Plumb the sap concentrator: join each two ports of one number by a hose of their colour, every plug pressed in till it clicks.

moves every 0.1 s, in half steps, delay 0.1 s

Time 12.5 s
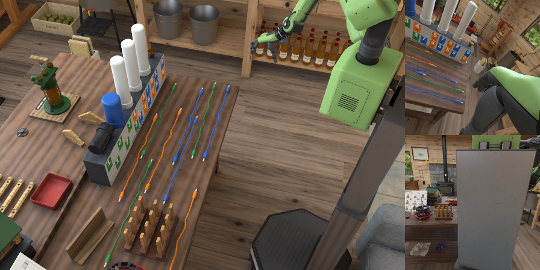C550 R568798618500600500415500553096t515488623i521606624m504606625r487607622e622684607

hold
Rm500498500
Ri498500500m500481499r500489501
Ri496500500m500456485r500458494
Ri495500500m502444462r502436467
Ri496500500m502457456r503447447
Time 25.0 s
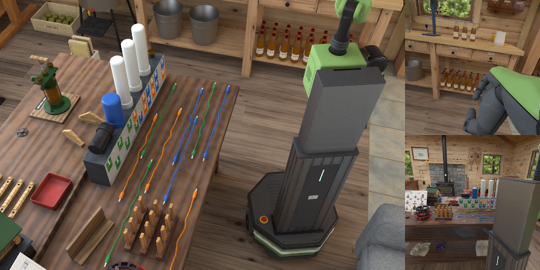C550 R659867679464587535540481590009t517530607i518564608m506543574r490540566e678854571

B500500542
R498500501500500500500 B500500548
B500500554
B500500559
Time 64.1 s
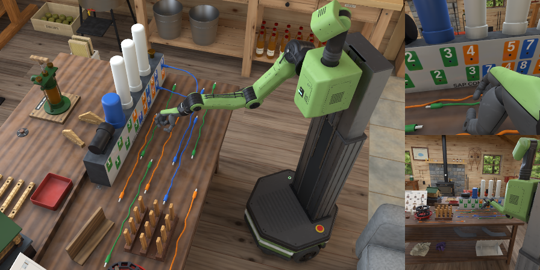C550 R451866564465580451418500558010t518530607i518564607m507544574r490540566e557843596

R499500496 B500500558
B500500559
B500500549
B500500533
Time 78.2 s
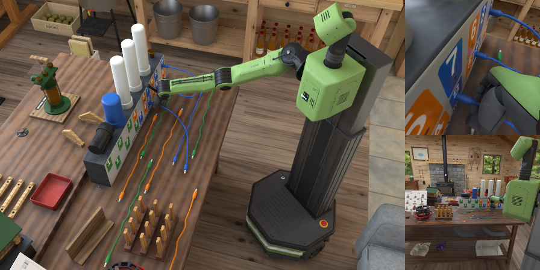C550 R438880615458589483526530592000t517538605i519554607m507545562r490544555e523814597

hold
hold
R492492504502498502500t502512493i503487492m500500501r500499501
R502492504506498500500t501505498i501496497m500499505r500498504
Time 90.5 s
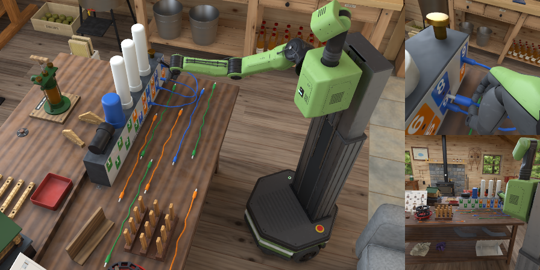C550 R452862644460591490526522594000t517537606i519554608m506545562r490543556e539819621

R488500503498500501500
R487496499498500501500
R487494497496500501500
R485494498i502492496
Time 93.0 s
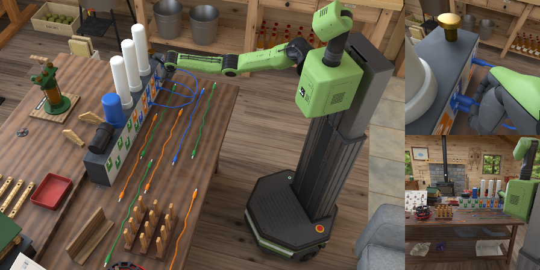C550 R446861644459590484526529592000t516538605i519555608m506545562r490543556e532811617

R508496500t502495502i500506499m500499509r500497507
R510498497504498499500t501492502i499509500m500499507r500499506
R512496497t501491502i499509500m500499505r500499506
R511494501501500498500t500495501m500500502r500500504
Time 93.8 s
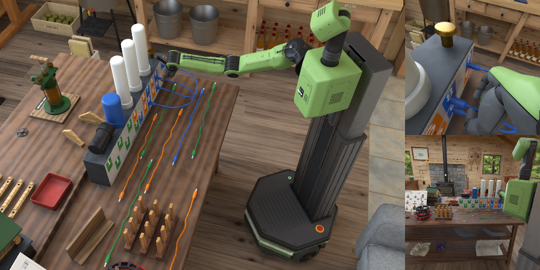C550 R449857645460591488526524594010t518530606i518565608m506544573r490540566e536815620

R518418474511484501500
R514428459517466508500
R511450447520456511500
R511470441520452511500
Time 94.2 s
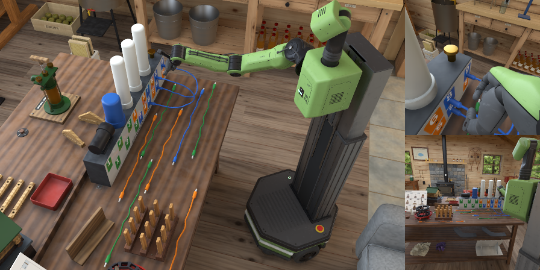C550 R452842639459591491511515598009t518530606i518564608m506543574r490540566e539817624

R515486432519450509500
R521492426518450505500
R528500422515454502500
R530502428513460501500
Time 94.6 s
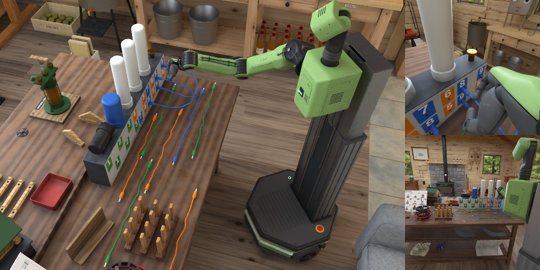C550 R456839626458590488477502597009t518530606i518564608m506543574r490540566e547824627

R520504453506476500500
R507502479502490499500
R498502494500498500500
hold
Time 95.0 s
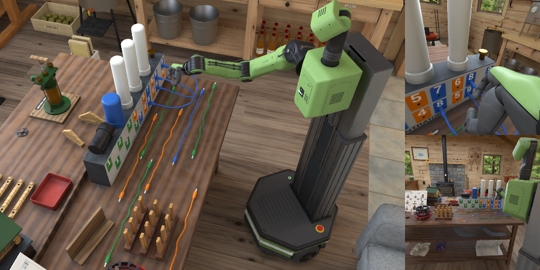C550 R460839618460590486462497593009t518530606i518564608m506543574r490540566e552828627

B501500501
B509500511
B522500526
B533501539
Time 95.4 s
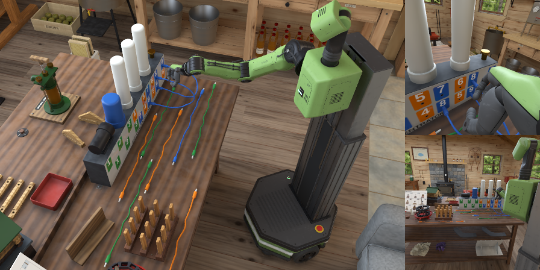C550 R456838612459590484460497591009t518530606i518564608m506543574r490540566e546828623

B532501539
R495502495 B521501526
hold
R514490510
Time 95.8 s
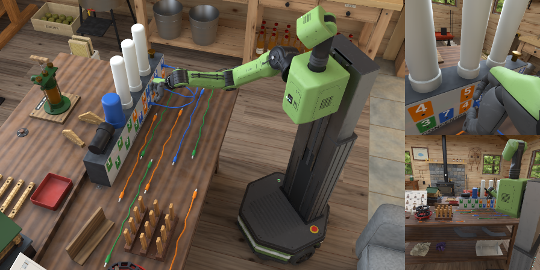C550 R441840593462591482452497588009t518530606i518564608m506543574r490540566e532828612

R509494507
hold
hold
hold
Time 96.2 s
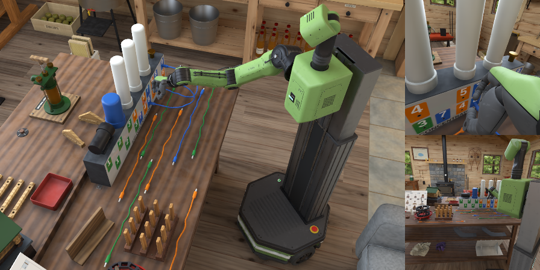C550 R442839595461590482453497588009t518530606i518564608m506543574r490540566e533828613

hold
hold
R500500500
hold
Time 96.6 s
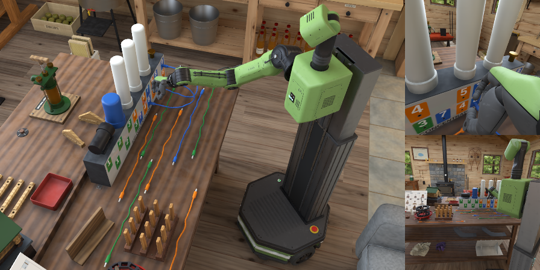C550 R443839595461590482453497588009t518530606i518564608m506543574r490540566e533828613

R501504492500496500500
R509516468502484500500
R516532439502470502500
R525546417505456503500
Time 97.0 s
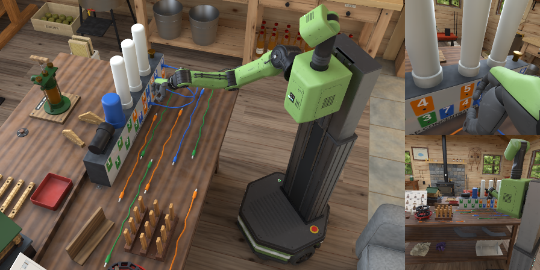C550 R444842589463590479444497583009t518530606i518564608m506543574r490540566e536831611

R531552404507448505500
R540556400507446507500
R548558399505446507500
R555560400504448510500
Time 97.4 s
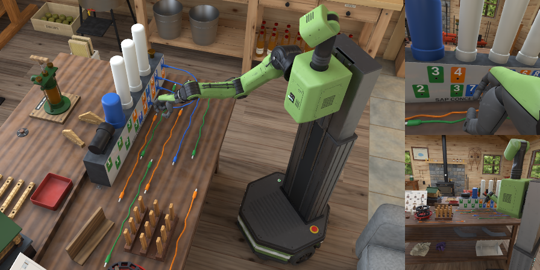C550 R451852572468590471421491560009t518530606i518564608m506543574r490540566e543838608

R559562403502452510500
R561564413501458508500
R557564426501466506500
R543560442500476502500
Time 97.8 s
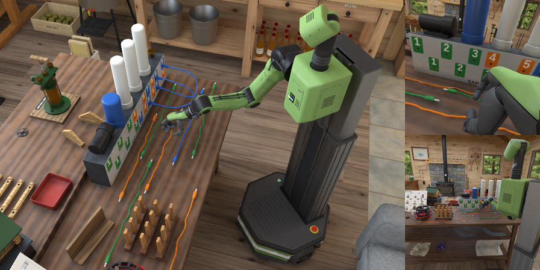C550 R463864553473589464406485532009t518530606i518564608m506543574r490540566e558847601

R532554458497486496500
R518546475499496492500
R510540486498500490500
R503522493
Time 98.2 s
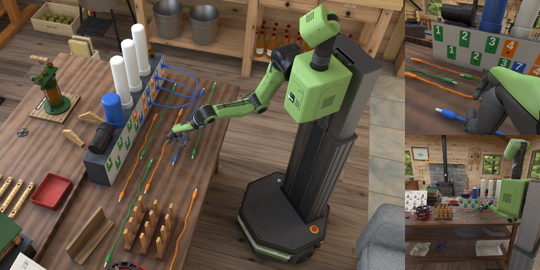C550 R469876546479590461404488524009t518530606i518564608m506543574r490540566e566851595

hold
hold
R499502496
R495516481495502495500
R490532463494502489500
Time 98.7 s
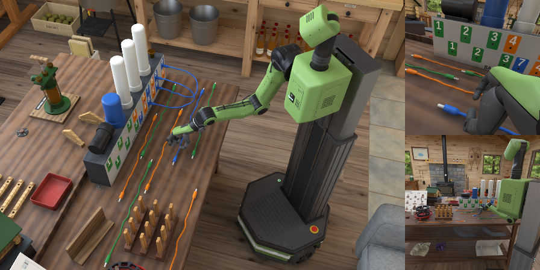C550 R469877545480590461403489524009t518530606i518564608m506543574r490540566e566851594

R490540463496502487500
R494540475498502488500
R498534490499502492500
R500526498501502494500
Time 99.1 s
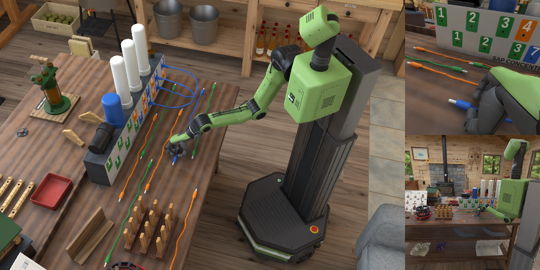C550 R467886538488590458403499526009t518530606i518564608m506543574r490540566e563851586

R500514500
R500506498
Rt500500501
hold
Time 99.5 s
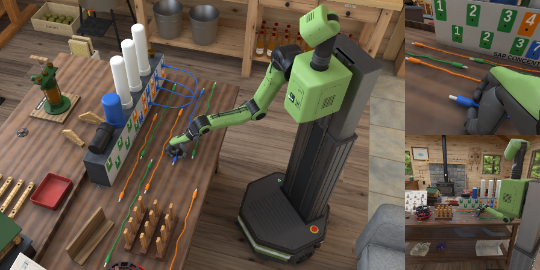C550 R467887538489590458403500526009t518530606i518564607m506543574r490540566e563851585

hold
R500504500t500503501i500496501
Rt500504500
Rt500504500i501495500
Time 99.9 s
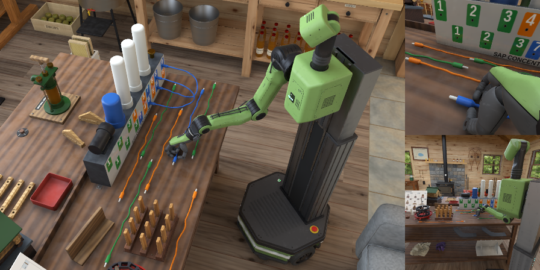C550 R467887538489590458403500526007t518531606i518563608m506543574r490540566e563851585

Rt500503500i501495500
Ri501495500
Rt500500499i500498499
Rt500506496i501492495m500500498r500500498
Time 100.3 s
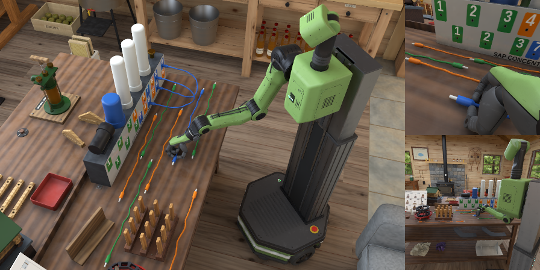C550 R467887538489590458403500526002t518534607i519558608m506543574r490540566e563851585

Rt501512493i502488492m500500497r500500497
R502498502t501515492i503486492m500500497
R502468512499498508500t501512494i502489494m500500497r500500497
R501430520501496518500t500507497i501494498m500500497r500500497
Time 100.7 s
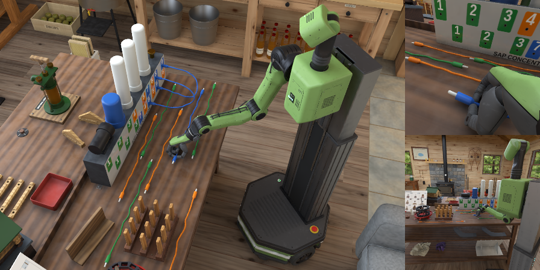C550 R467886539488590459403499526000t518537604i520554605m506543571r490540563e563851586

R500396524500494526500t500504499i500496500m500500497
R500380522499496529500m500500497r500500497
R492372515495498529500t500505498i500495498m500500497
R487370506492502524500t501507497i502493497m500500497r500501497
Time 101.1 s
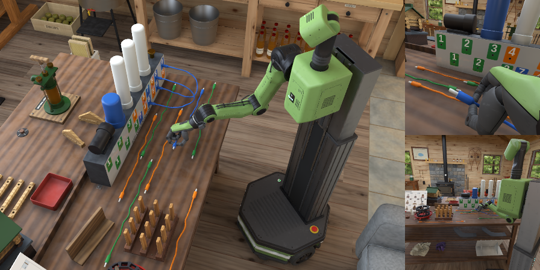C550 R467866543474587458404482524000t518537605i519555607m506543567r490540560e564851593

R483370497487506518500t501509495i502491495m500500497
R480370489482510513500t501506497i501494497r500501498
R477372483477514506500m500501498r500501499
R476372478472518501500r500501499
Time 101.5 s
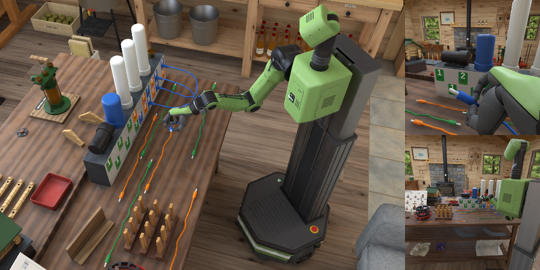C550 R462839542461578451409474531000t518537605i520554607m506543564r490541557e557848596

R477374473465520494500r500501499
R481376469462522488500t500508496i501493496m500501499r500501499
R484376464457520487500t501509496i502491496
R486376462456518489500t501511495i502490495
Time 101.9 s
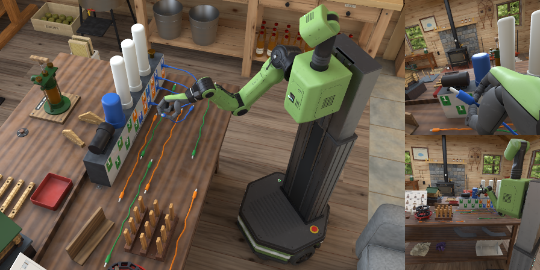C550 R458813536457566439413489549000t518537605i519554607m506545563r490543556e541842584

R491380459452516494500t501512494i502489493
R498382460449512498500t501514492i500487492
R506386461446510505500t501515492
R514388461443506511500
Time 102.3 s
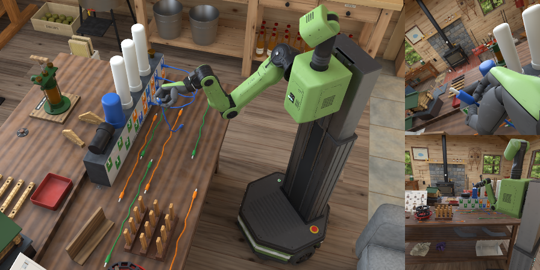C550 R456787527452544424419511558000t518538605i519554607m506545562r490543556e528832570

R522396462443502511500
R529404465444500507500
R538422470449498500500
R541450477461498494500i502486492
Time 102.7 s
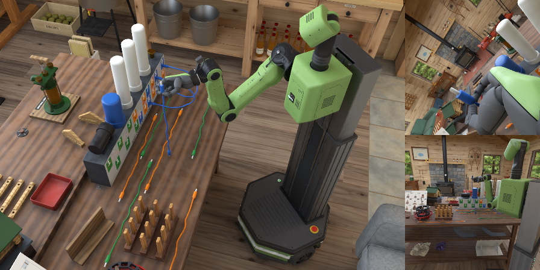C550 R462763519449506414419531550000t518538605i519554607m506545562r490543556e525825557

R520510497482502487500
R491570518503506481500
R475606532515510477500
R473612543518512477500
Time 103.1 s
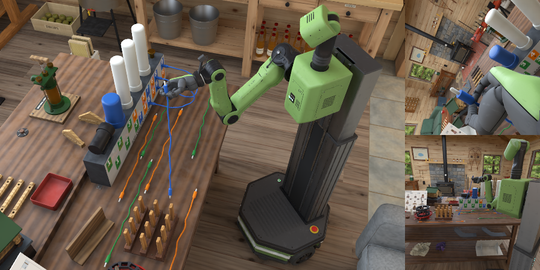C550 R463770520447506415424541551000t518538605i520554607m506545562r490543556e527827557

R465598560523514480500
R455584574528518483500
R448580579528518483500i502486491
R445586576523518480500
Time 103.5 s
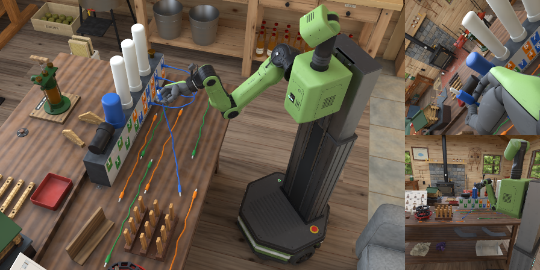C550 R454793535440530426438541567000t518538605i520554607m506545562r490543556e529833575

R450594565518518475500
R457600558512518474500
R468608552507520470500
R476612551507520468500
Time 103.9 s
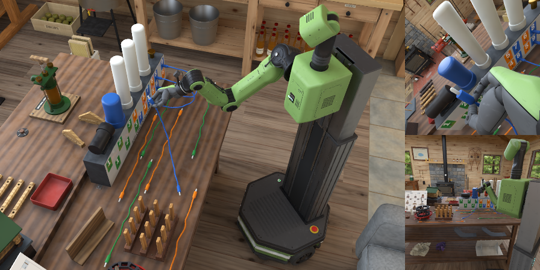C550 R445814547438548438455544578000t518538605i519554607m506545562r490543556e530834584

R488614549505520469500
R498616549505522467500
R508614551506524465500
R515610554508526460500
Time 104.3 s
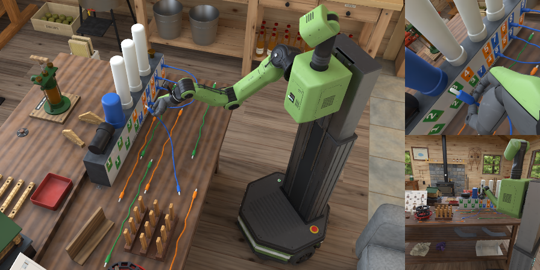C550 R443835556442562447475548584000t518538605i519554607m506545562r490543556e532835587

R520608558507528458500
R518604560509530458500
R514604563509532458500
R504600562510532460500
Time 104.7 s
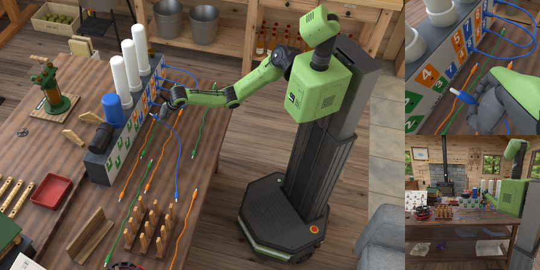C550 R447861570455582464511545589000t518538605i519554607m506545562r490543556e532835589

R489592557506526473500
R472578549504516487500
R464560538500508502500
R459540525500502510500
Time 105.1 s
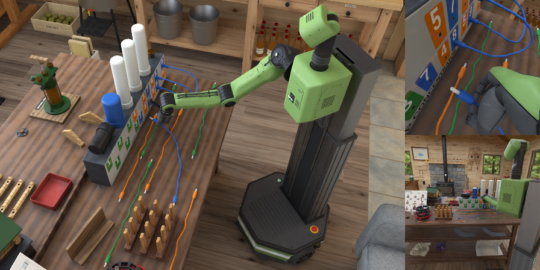C550 R443878580461587471527541587000t518538605i519554607m506545562r490543556e527831588

R464526516498500512500
R469516511498498512500
R483510507
Rt501510495i502489494r500501500
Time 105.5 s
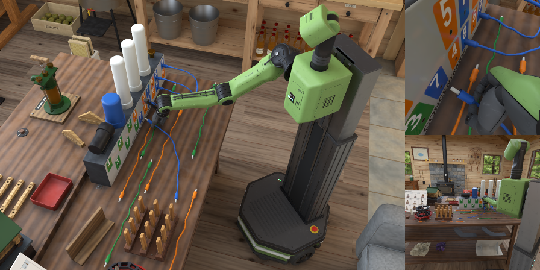C550 R437882583455584469524544586000t518538605i519554607m506545562r490543556e525829588

Rt500506498i501493497
hold
hold
hold
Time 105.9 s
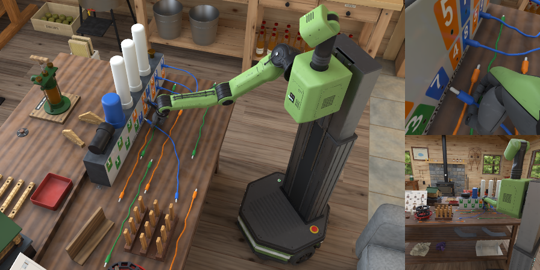C550 R437882583455584469524544586000t518537606i519554608m506545562r490544556e525829588

hold
hold
hold
hold
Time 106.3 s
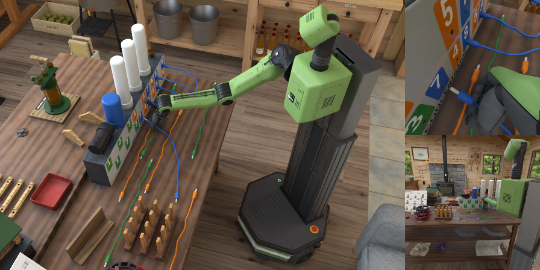C550 R437882583455584469524544586000t518537606i520554608m506545562r490544556e525829588

hold
R496504499
R492508499498500500500
R488510500
R488508500498500502500
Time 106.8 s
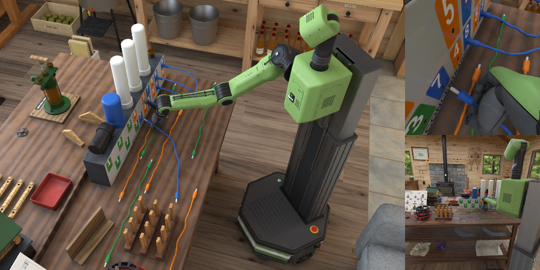C550 R436883583455584469524545586000t518537606i520554608m506545562r490544556e525829588

R486504502
R485502505
R483500505498500500500
R485500505
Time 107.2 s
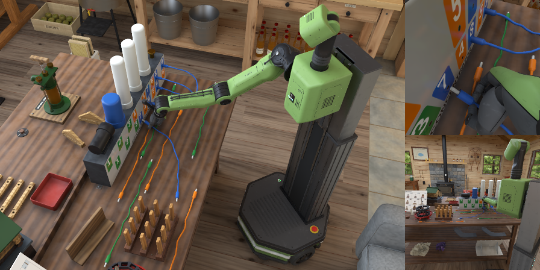C550 R432884583454583468523546586000t518537606i520554608m506545562r490544556e521825586

R492494503500500500500
R501488504
R505484505502500500500t501508496i501492495
R503482506t501510495i501490494
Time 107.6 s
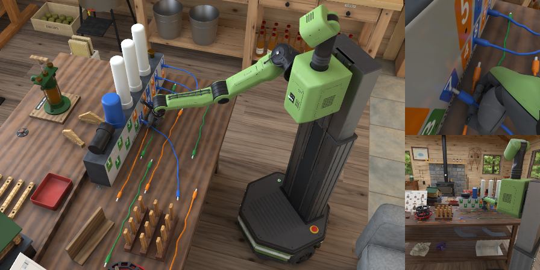C550 R432884584455583468523546586000t518537606i520554608m506545562r490544556e521825586

R499482504502500502500t501511494i501489493
R497480505t502513493i502487492
R495478507t502514493i502486491
R493478507502500500500t501515492i501485490
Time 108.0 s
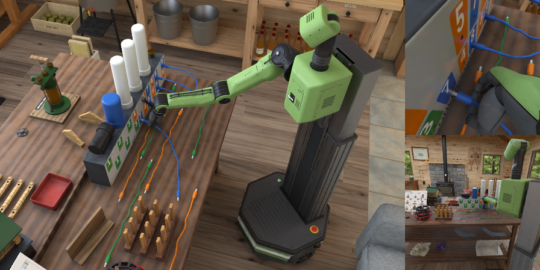C550 R433881584455584469524545586000t518538606i521554608m506545562r490544556e522826588

R489484508t502515492
R485488507
R487492506
hold
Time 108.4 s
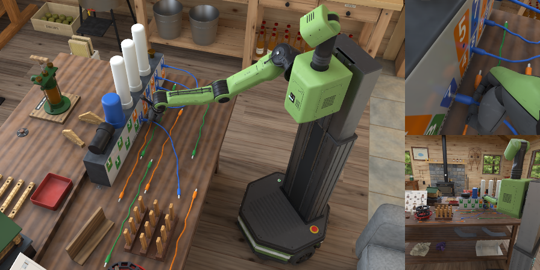C550 R432878585455584470524544587000t518538605i519555608m506545562r490544556e521824588

R492494503500500502500
hold
hold
R486494502
R480494501498500502500
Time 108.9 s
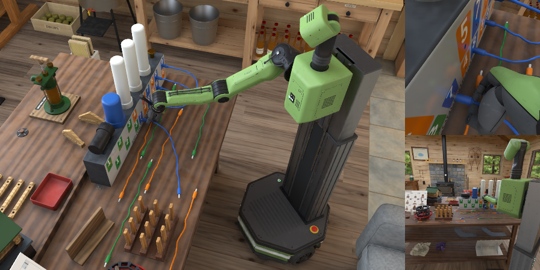C550 R432878586455584470524544586000t518538605i519555608m506545562r490544556e520824588

R476496500496500503500
R472498501
R474498504
R477498508
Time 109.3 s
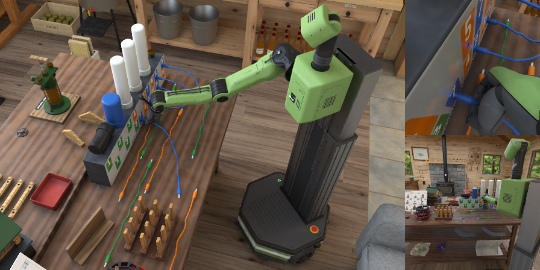C550 R430879585455583469524545586000t518539605i519555608m506545562r490544556e519822587

R483496507
R483492505
hold
hold
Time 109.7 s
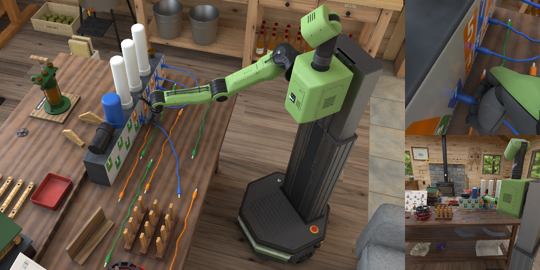C550 R430879585455584469524545586000t518539605i519555608m506545562r490544556e518821586

R493492505t502512494i503487492m500500501r500499501
R501492504502498502500t501504498i501495496m500499505r500498504
R505494503t500495501i499505499m500499506r500499507
R508494501t500491502i499509499m500499510r500498509
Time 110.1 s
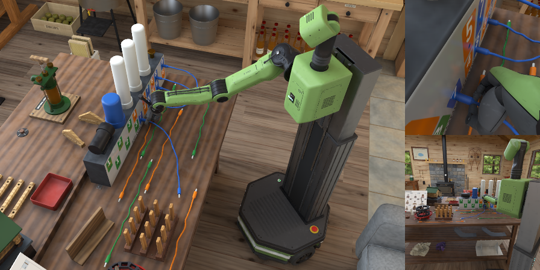C550 R430879586454583469523545586000t518538605i519556608m506544566r490542559e520824588

R510494498t500490503i499510500r500498507
R510494498502500498500t500494500i499506500
R509488503t500498499i500502500m500500502
R511476506504500497500t500501499
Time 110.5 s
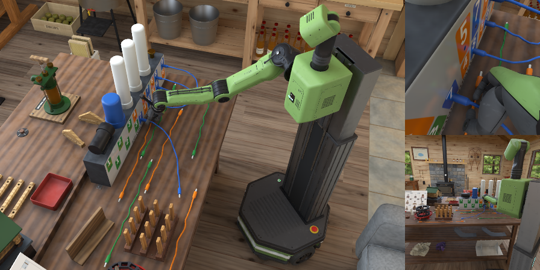C550 R432877586455584470524544587010t517529607i518565608m506544574r490540566e521825589

R524456498505496495500i500499500
R536440484505490491500
R532438458506476497500
R521446440503460508500
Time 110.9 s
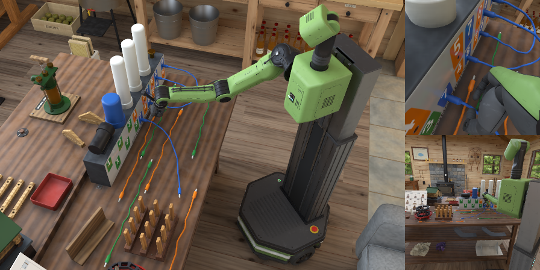C550 R437868584459587471521540589009t518530607i518564608m507543574r490540566e523826590

R511458429502450514500
R507464428503446516500
R508470428505446517500
R510474427505448515500
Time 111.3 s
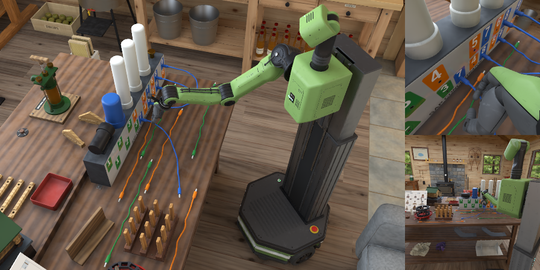C550 R440859568464583458480537591009t518530607i518564608m507543574r490540566e529833589

R512474427504450513500
R515476431506456511500
R511486456503472508500
R505496481501488504500
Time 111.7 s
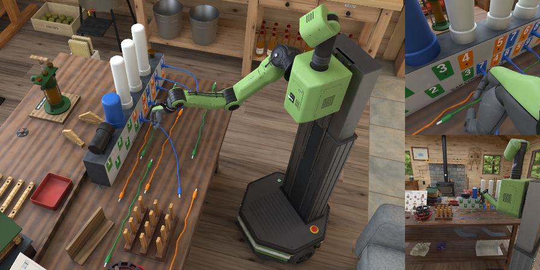C550 R443854556471583452453532582009t518530607i518564608m507543574r490540566e532835586

hold
hold
B499500500
B491500500
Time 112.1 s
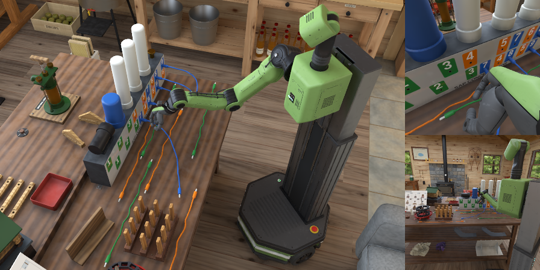C550 R443854555471582451451531581009t518530607i518564608m507543574r490540566e533836586

B477500500
B467500505
B468499512
B480499513
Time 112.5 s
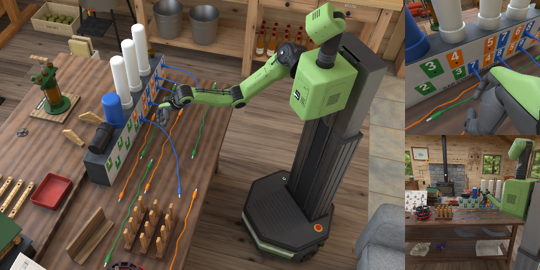C550 R452854563470582452453531582009t518530607i518564608m507543574r490540566e540836591

hold
hold
hold
hold
